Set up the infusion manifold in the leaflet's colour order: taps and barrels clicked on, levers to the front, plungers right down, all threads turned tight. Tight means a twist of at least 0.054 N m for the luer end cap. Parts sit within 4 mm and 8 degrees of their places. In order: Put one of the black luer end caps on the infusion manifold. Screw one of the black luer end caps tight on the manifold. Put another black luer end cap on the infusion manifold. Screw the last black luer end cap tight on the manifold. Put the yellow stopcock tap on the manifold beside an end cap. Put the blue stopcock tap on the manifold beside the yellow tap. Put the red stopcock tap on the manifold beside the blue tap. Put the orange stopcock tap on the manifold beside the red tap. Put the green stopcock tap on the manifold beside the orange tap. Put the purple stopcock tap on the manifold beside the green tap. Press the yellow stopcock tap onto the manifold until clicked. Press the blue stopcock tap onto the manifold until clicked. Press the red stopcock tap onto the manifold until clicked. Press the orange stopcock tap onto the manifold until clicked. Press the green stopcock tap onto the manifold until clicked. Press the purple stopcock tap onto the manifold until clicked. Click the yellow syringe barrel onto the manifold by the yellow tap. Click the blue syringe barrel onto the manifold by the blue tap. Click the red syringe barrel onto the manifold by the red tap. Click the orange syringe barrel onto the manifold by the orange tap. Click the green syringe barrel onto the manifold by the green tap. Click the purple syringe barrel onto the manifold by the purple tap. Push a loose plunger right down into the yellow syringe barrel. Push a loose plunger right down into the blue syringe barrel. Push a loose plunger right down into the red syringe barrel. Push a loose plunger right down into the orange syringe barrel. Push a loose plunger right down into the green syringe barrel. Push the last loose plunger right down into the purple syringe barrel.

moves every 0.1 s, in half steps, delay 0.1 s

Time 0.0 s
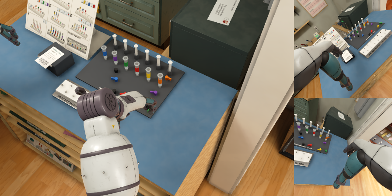C555 R482731387500600501577499564119t521486652i530630654m506630655e477728267 L350732469500600500424500435119t521514652i530370654m506370654e238747454

hold
R500496500 L500496500
R499488498e504510511 L499488498e505498503
R497476499e504510518 L497476499e510490505
R498466501e502502520 L499466498e509482503
R498456501e498492521 L500458500e513476507
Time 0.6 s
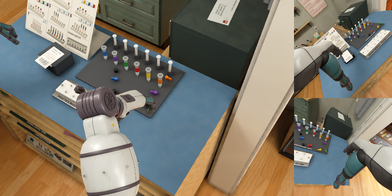C555 R482728387500600501577499564119t521486652i530630654m506630655e477730269 L349730469500600500424500435119t521514652i530370654m506370654e240746454

R499452498e497488522 L497452499e518476509
R499456498e497484516 L500458500500500500500e514476506
R500466500499500498500e497482511 L500466500e509478503
R501468502e497480509 L500470500e507478502
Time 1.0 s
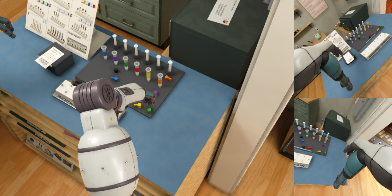C555 R482719386500600501577499564119t521486652i530630654m506630655e477727273 L349721469500600500424500435119t521514652i530370654m506370654e243741455

R500470500e497480505 L500470500e504474501
R500464500e496476508 L500464500e504470501
R500462500e496474508 L500462500e506470500
R498460501e495474510 L500460500e508470504
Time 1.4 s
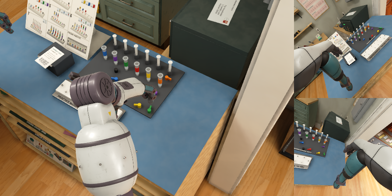C555 R482712386501600501577499564119t521486652i530630654m506630655e476723275 L349714469500600500424500435119t521514652i530370654m506370654e244735455

R498466501e497476509 L500466500e508474504
R501466502e496476508 L500464500e507474502
R502464499e497476503 L502466499e506472500
R500464500e495474506 L500462500e504472499
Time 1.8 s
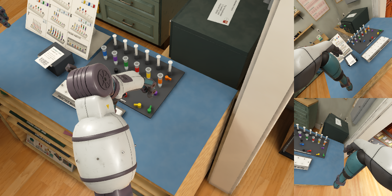C555 R482704387501600501577499564119t521486652i530630654m506630655e475717277 L349706469500600500424500435119t521514652i530370654m506370654e246730456

R500458500e494470508 L500458500502500499500e508468499
R500456500e494468508 L500458500e506466500
R500458500e496470508 L500460500e506468500
R498462501e495472506 L500462500e506468500
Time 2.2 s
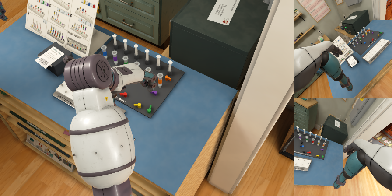C555 R482696386501600501577499564119t521486652i530630654m506630655e474711278 L349698469501600501424501435119t521514652i530370654m506370654e247723456

R500460500e494470508 L500458500e511468501
R500456500e494466506 L500456500e508464499
R500450500e492462509 L500450500e511460501
R500452500e492464509 L500450500e508458499
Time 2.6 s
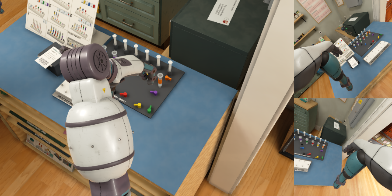C555 R482687386501600501577499564119t521486652i530630654m506630655e473705280 L349690469501600501424501435119t521514652i530370654m506370654e249716456

R500452500e492464509 L500452500e508460499
R501460502e494470506 L500462500e505464496
R501462502e492472507 L502464499e506466498
R501464502e490474507 L503464501e505468496
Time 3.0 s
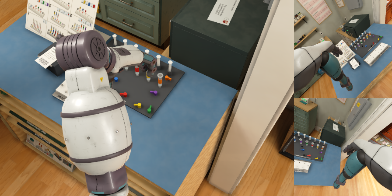C555 R482678386501600501577499564119t521486652i530630654m506630655e471698282 L349680469500600501424501435119t521514652i530370654m506370654e250708456

R501474502e491480505 L501470502e498468494
R501486502e492494509 L501484502498500501500e501480496
R503500501e495508512 L503498501e506498500
Re498512507
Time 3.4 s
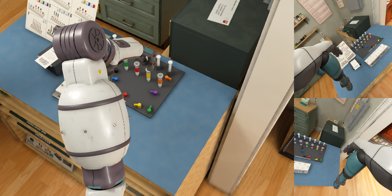C555 R482672387501600501577499564119t521486652i530630654m506630655e469694283 L349674469500600501424501435119t521514652i530370654m506370654e250702455

R503502501
R500494500500500500500
hold
hold
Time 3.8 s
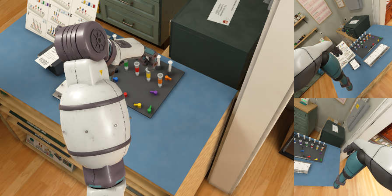C555 R483674387500600501577499564119t521486652i530630654m506630655e469695284 L350675470500600500424500435119t521514652i530370654m506370654e251703455

B501499500
B504496500
B510490500
B517484500
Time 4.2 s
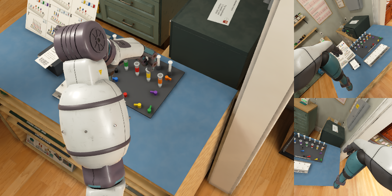C555 R483673387500600501577499564119t521486652i530630654m506630655e470695284 L350675469500600500424500435119t521514652i530370654m506370654e252703455

B524478500
B529472500
B533468500
B536465500
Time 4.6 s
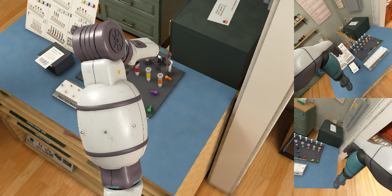C555 R494673386501600501577499564119t521486652i530630654m506630655e482695284 L362675469501600500424500435119t521514652i530370654m506370654e264703454

B538463500
B540462501
B540462501
B539463500
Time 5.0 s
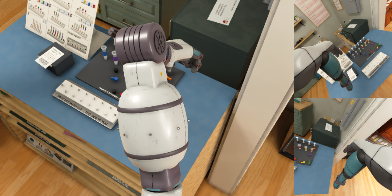C555 R516673385500600501577499564119t521486652i530630654m506630655e503695282 L383675467500600500424500435119t521514652i530370654m506370654e285703453

B537464500
B534467500
B530471500
B525477500
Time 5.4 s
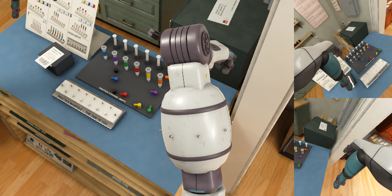C555 R538673384500600501577499564119t521486652i530630654m506630655e524695281 L405675466500600500424500435119t521514652i530370654m506370654e306703452

B519482500
B513488500
B506494500
hold
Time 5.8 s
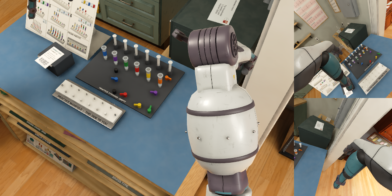C555 R550674383500600501577500564119t521486652i530630654m506630655e535695280 L416675465500600500424500435119t521514652i530370654m506370654e317703451

hold
hold
hold
hold
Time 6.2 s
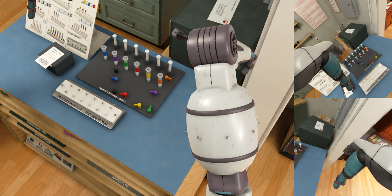C555 R548673383500600501577499564119t521486652i530630654m506630655e536695280 L415674465500600500424500435119t521514652i530370654m506370654e318703451

hold
hold
hold
hold
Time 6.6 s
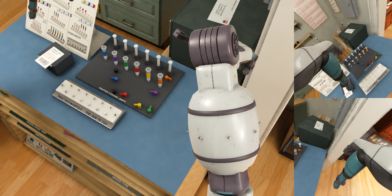C555 R549673383500600501577499564119t521486652i530630654m506630655e536695280 L416675465500600500424500435119t521514652i530370654m506370654e318703451

hold
Li501500500m501500500
Li503500500m502500500
Lm503500500
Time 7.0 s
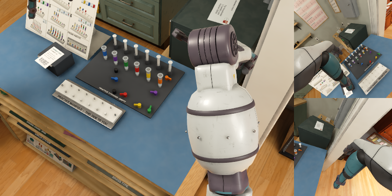C555 R549673383500600501577499564119t521486652i530630654m506630655e536695280 L416675465500600500424500435119t521514652i530370654m506370654e318703451

R500500500 Li503500500
hold
hold
hold
L502492499
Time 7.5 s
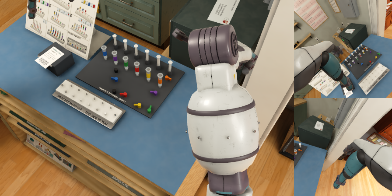C555 R549673383500600501577499564119t521486652i530630654m506630655e536695280 L416675465500600500424500435119t521514652i534371654m509370654e318703451

L504488501500504500500t500499500i500504501m500502500e500484500
L511496507500510500500t500495501i500508501m500505500e489484497
L519512513502518499500t500492501i500511501m500509500e479488494
L529530518501528497500t500490501i500511500m500510500e484502495
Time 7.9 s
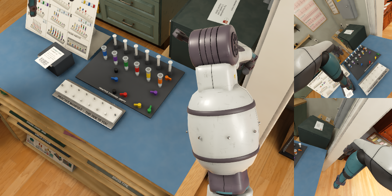C555 R549673383500600501577499564119t521486652i530630654m506630655e536695280 L418674466500600500421500439115t522511653i534377655m509373654e317701451

L534540521503536497500t500489501i500510500m500511500e491514497
L537550524503538497500t500489500i500510500m500511500
L539552525503538497500t500489500i500510500m500511500
L541554523501538497500t500489500i500511500m500511500
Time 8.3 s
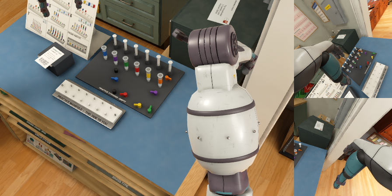C555 R549673383500600501577499564119t521486652i530630654m506630655e536695280 L425682470502600502408502460088t522497653i534390655m509387654e316703450

L539556523504538499500t500489500i500511500m500511500
L539560523504540499500t500489500i500511500m500511500
L541564523504540499500t500490500i500511500m500511500e529536505
L541568525504538499500t500491500i500511500m500511500e531540505
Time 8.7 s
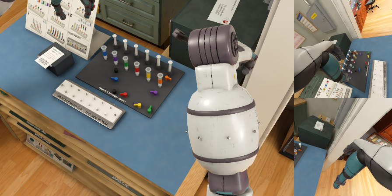C555 R549673383500600501577499564119t521486652i530630654m506630655e536695280 L433693475503600504401503487062t522484653i534404655m509400654e319708451

L541572525504538499500t500491500i500511500m500512500
L539574523504538499500t500491500i500506500m500511500
L538578521504540499500t500490500i500504500m500505500
L538584521504538501500t500497500m500504500
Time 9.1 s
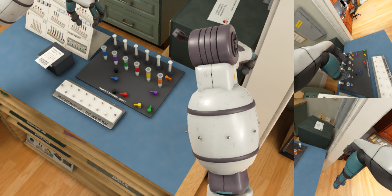C555 R549673383500600501577499564119t521486652i530630654m506630655e536695280 L441708480505600505401504514038t522474653i534415655m509414655e326716452

L541590523504538501500t500496500
L541598523504538501500t500498499i500502499
L538604521506538500500t500489497i499506498m500505498
L534606521506534500500t500498500i500501500m501500500e537534497
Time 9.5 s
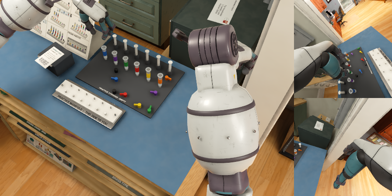C555 R549673383500600501577499564119t521486652i530630654m506630655e536695280 L449727484506600506409503541031t522468653i534417654m509417654e334724452

L531604518504530501500i500498500m500499500e532530496
L526606517504526501500
L525610513504524501500
L521612512504520501500
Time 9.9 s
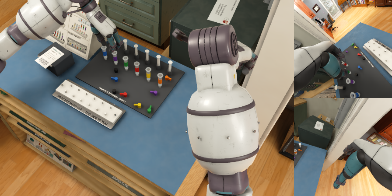C555 R549673383500600501577499564119t521486652i530630654m506630655e536695280 L455749488508599508419501559030t522467653i534417654m509417654e342731451

L517608507503516501500
L510602505503510501500
L506590505503506501500
L501570504e498520492
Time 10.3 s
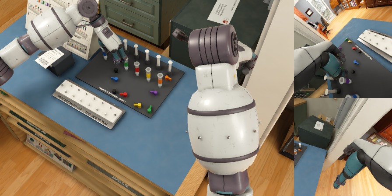C555 R549673383500600501577499564119t521486652i530630654m506630655e536695280 L458770490508599509426500567030t522467653i534417654m509417654e346739449

L500550500e494512495
L500530500
L501520497
L502510499
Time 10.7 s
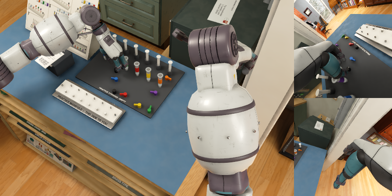C555 R549673383500600501577499564119t521486652i530630654m506630655e536695280 L458780490507599509426499567030t522467653i534417654m509417654e346743448

L500506500
L500504500
hold
hold
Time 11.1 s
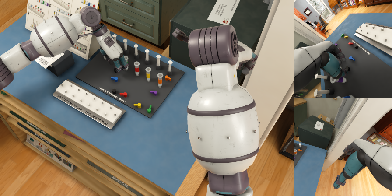C555 R549673383500600501577499564119t521486652i530630654m506630655e536695280 L459781490507599509426499567030t522467653i534417654m509417654e346743448

hold
L499508503
L497516505
L495528506499500498500
L495534506
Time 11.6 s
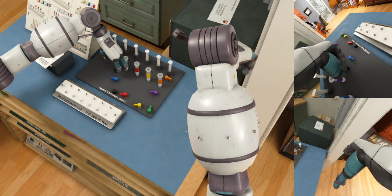C555 R549673383500600501577499564119t521486652i530630654m506630655e536695280 L458783491507599509426499567030t522467653i534417654m509417654e346744447

L495532506
L499524503
hold
L500504500
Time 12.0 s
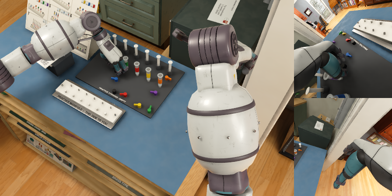C555 R549673383500600501577499564119t521486652i530630654m506630655e536695280 L458789492508599509426500567030t522467653i534417654m509417654e345746446

hold
Lt500496500i500502500m500503500
Lt500495500i500503500m500504500
Lt500495500m500504500
Lt500495500i500503500m500505500
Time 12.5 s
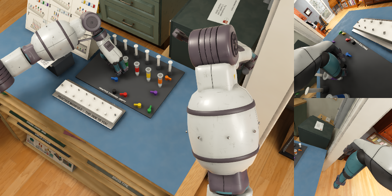C555 R549673383500600501577499564119t521486652i530630654m506630655e536695280 L458789492508599509426500567026t522464653i534418654m509419654e346746446

Lt500496500i500503500m500504500
Lt500496500i500503500m500505500
Lt500496500i500503500m500505500
Lt499496500i500503500m500505500
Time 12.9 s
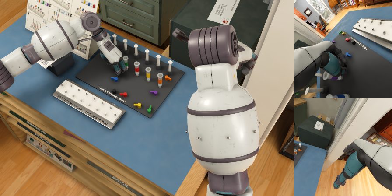C555 R549673383500600501577499564119t521486652i530630654m506630655e536695280 L458789492508599509426500567016t522459653i534422654m509424654e346746446

Lt499496500i500503501m500505500
Lt499501500i500503501m500499500
Li500504500
Li500506499m500499499
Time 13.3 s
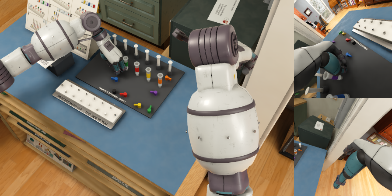C555 R549673383500600501577499564119t521486652i530630654m506630655e536695280 L458789492508599509426500567011t522457654i534425655m509427655e345746446

Lt500497499i500502499m500501499
Lt501491498i499502499m500504499
Lt501489497i499502499m500504499
Li499504499m500504499
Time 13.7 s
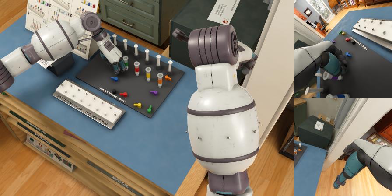C555 R549673383500600501577499564119t521486652i530630654m506630655e536695280 L458789492508599509426500567010t521458653i534427654m509427654e345746446

Lt501490497i499506498m500505498
hold
hold
hold
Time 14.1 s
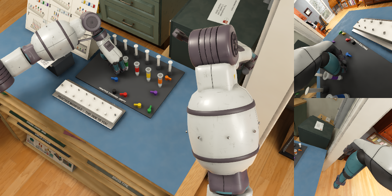C555 R549673383500600501577499564119t521486652i530630654m506630655e536695280 L458789492508599509426500567008t521456653i533427654m509428654e345746446

hold
hold
L499494498
L501484497
L505462494
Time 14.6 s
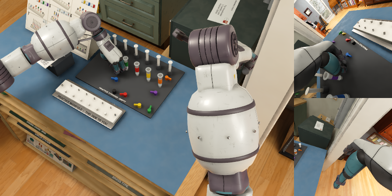C555 R549673383500600501577499564119t521486652i530630654m506630655e536695280 L458788491508599509426500567008t521456653i533427654m509428654e345746446

L508438491
L508422491
L508416491e508466512
L499428492498496501500e495470510
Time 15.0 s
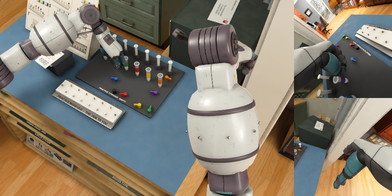C555 R549673383500600501577499564119t521486652i530630654m506630655e536695280 L459776490508599509426500567008t521456653i533427654m509428654e346743448

L487448492498486501500
L469474489498476501500t501490497
L460480487498468501500i499505499
L453486485496462501500t501489497m499506498
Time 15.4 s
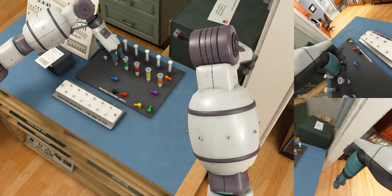C555 R549673383500600501577499564119t521486652i530630654m506630655e536695280 L456766488507599510419500558008t521456653i533427654m509428654e341739449

L453488484496460499500t501488496i499506498m499506497
L453492484496462499500t501487496i499507497m499507497
L453494484498462501500
L453496484498462501500
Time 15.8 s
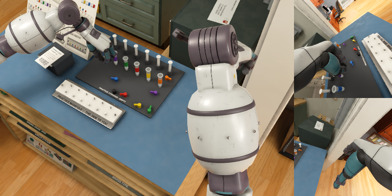C555 R549673383500600501577499564119t521486652i530630654m506630655e536695280 L446764484504600509406501534007t521455653i534427654m508428654e325736447

L453498484498460501500i499507498
L453498484498460501500
L452498482498462501500
L452498482498462501500
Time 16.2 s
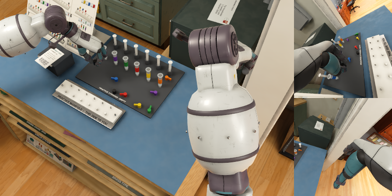C555 R549673383500600501577499564119t521486652i530630654m506630655e536695280 L436763481500600509400500506007t521455653i534428654m508429654e309730444

L453500484498462501500
L455502483500462500500
L455504483500462500500
L452506482500460500500
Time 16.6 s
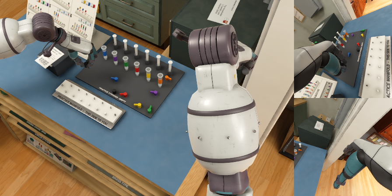C555 R549673383500600501577499564119t521486652i530630654m506630655e536695280 L427763478498600508402500480007t521455653i534428654m508429654e295721440

L453506484501460502500
L454506481501462502500
L455508483501462502500
L453510484503460501500
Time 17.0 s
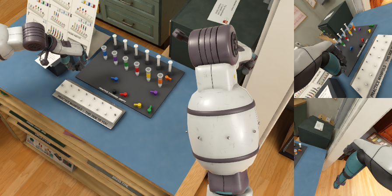C555 R549673383500600501577499564119t521486652i530630654m506630655e536695280 L417765474495600508411499454007t521455653i534428654m508429654e285710436

L453514484503460501500
L455516483503460501500
L455522483501460502500
L455528483501462502500
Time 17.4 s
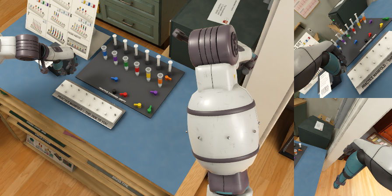C555 R549673383500600501577499564119t521486652i530630654m506630655e536695280 L408768470493599508428500431007t521455653i534428654m508429654e279700432

L460534486503466503500
L469538489503474503500
L481540492501484502500
L491536497500492500500
